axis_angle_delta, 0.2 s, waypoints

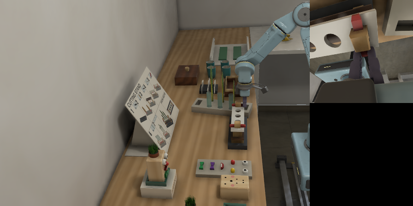R 396 -146 114, 0 0 -100, -3 -100 0, 11. Camera 439 1421 959, 22 -86 -46, -98 -19 -11

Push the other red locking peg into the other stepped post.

position: 0.2 0.0 0.0; gripper: 0.7
